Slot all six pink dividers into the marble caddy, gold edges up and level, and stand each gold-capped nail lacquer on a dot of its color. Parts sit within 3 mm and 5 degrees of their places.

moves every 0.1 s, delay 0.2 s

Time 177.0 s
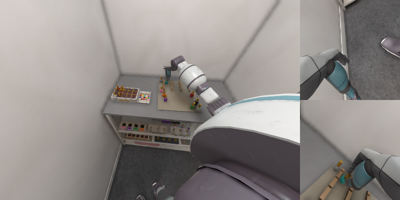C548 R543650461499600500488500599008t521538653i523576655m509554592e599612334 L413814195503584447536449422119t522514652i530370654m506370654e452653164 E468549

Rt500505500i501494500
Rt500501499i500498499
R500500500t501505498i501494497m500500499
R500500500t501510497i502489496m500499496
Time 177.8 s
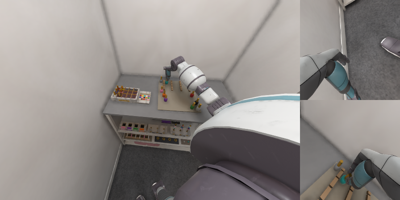C548 R543649460500600500488500599001t520541653i524571655m509554588e600611334 L413814194503584446536449422119t522514652i530370654m506370654e452653163 E468549

R482483494500497500500m500500496
R468483490500495500500t503512497m500500496
R456485485500493500500
R449487482500492500500m500500496
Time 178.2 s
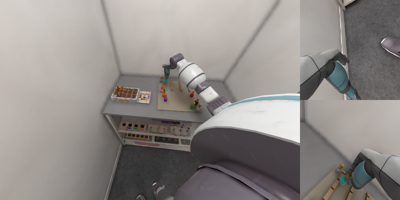C548 R536643458499600500484500599001t520541653i524571655m509554583e598611335 L413814194503584447536449422119t522514652i530370654m506370654e452653164 E468549

R447489482500492500500
R447491482500492500500
R447493482500492500500m500502499
R447493482500492501500
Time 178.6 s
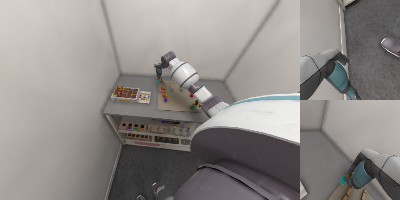C548 R514638451500600501473499596001t521541653i524571655m509554580e590613338 L413814194503584446536449422119t522514652i530370654m506370654e452653164 E468549

R447495482500492501500
R446495481500492500500
R446496481500492500500
R447496482500491501500
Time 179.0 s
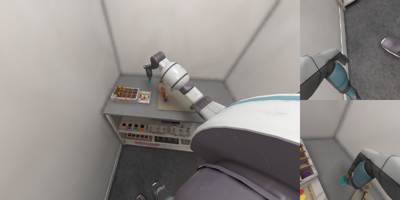C548 R491636443499600501462499592002t521541653i524571655m509556579e579616341 L413814194503584446536449422119t522514652i530370654m506370654e452653164 E468549

R447498482500491501500
R446498481501492501500
R446499481501492501500
R448500482500492500500
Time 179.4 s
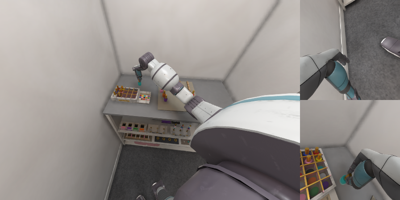C548 R469634435499600502451498587002t521541653i524571655m509556579e566617343 L413814194503584446536449422119t522514652i530370654m506370654e452653164 E468549

R451502483500492500500
R461504486500494501500e477500502
R473506490500496501500e485500501
R487503496
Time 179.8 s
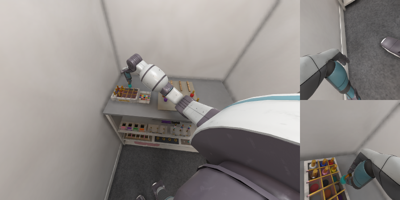C548 R448635428499600502441498581002t521541653i524571655m509556579e554618344 L414814194503584446536449422119t522514652i530370654m506370654e452653164 E468549

hold
hold
hold
R500501499
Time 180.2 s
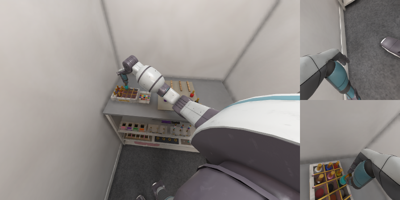C548 R445636427498600502440497580002t521541653i524571655m509556579e551618344 L413814194503584446536449422119t522514652i530370654m506370654e452653164 E468549

R500503498
R500508498
R500513500
R500519500
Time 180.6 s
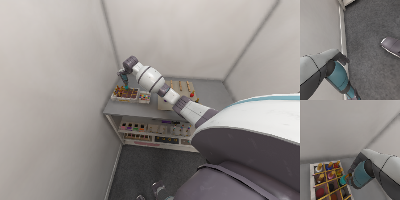C548 R445638427498600502440497580002t521541653i524571655m509556579e552619343 L413814195503584447536449422119t522514652i530370654m506370654e452653164 E468549

R500522500
R500520500
R500514500
R500508500t504512497
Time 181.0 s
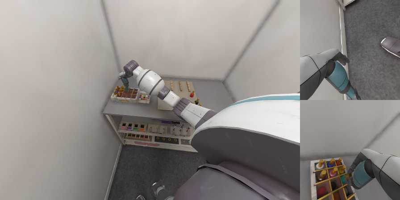C548 R445646427498600501440498580002t521541653i524571655m509556579e552621341 L413814194503584446536449422119t522514652i530370654m506370654e452653164 E468549

R500504500
hold
hold
Rt501506498i501494498
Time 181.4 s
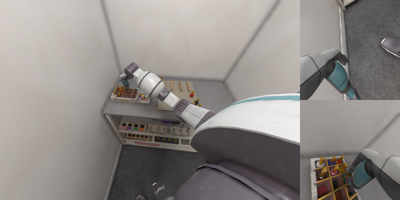C548 R445648427498600502440497580002t522541653i524571655m509556579e552622340 L413814195503584447536449422119t522514652i530370654m506370654e452653164 E468549

Rt499500500i500499500
Rt500499500i500501500
hold
Rt500499500i500501500
Ri500501500
R500495500t500495500i499505500m500500501
R500490500t500491500i498511499m500501504
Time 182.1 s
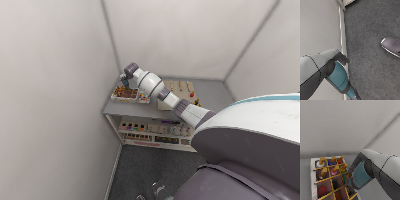C548 R445648427498600502440497580006t521539653i524573655m509556579e552622340 L413814194503584446536449422119t522514652i530370654m506370654e452653164 E468549

R500482500t500491500i498511499m500499508
R502478499t500495500m500496507
R514477497500501499500t500499500m499498507
R528481494500502499500t500501500m499500506
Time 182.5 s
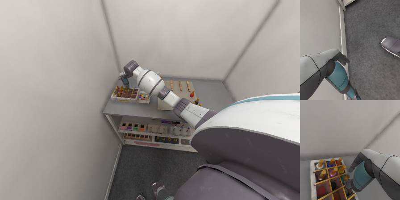C548 R445642427498600502440497580019t521530653i523584654m509555586e552620342 L413814195503584447536449422119t522514652i530370654m506370654e452653164 E468549

R541487491500504500500
R549491489499505500500
R553494488499505500500m500500502
R553495488499505500500
